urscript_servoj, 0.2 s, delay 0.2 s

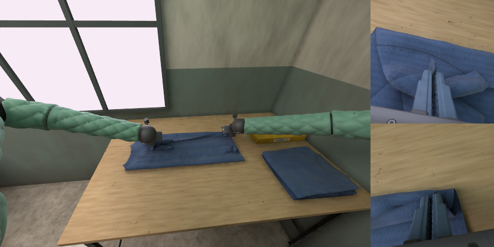R joints 95 41 -119 100 41 -41 76, 909 -170 39, 66 16 -74, 23 -97 -1, 4. L joints 99 56 -122 126 31 -70 103, 731 284 83, 68 16 -72, 24 -97 1, 4. Torso joints 654. Base. Head 8 35. Camera 151 13 629, 81 11 -58, 14 -99 0
servoj([1.6516, 0.7078, -2.0762, 1.7520, 0.7213, -0.7212, 1.3339]) # right
rq_move(246) # right
servoj([1.7339, 0.9737, -2.1323, 2.2069, 0.5479, -1.2297, 1.8046]) # left
rq_move(245) # left
set_torso([0.654])
set_base([0.000, 0.000, 0.0000])
set_head([0.1377, 0.6105])

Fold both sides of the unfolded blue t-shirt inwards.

servoj([1.6238, 0.7286, -2.0695, 1.7781, 0.6269, -0.7251, 1.3869]) # right
rq_move(255) # right
servoj([1.6890, 0.9652, -2.1618, 2.2447, 0.4651, -1.2673, 1.8705]) # left
rq_move(240) # left
set_torso([0.653])
set_base([0.000, 0.000, 0.0001])
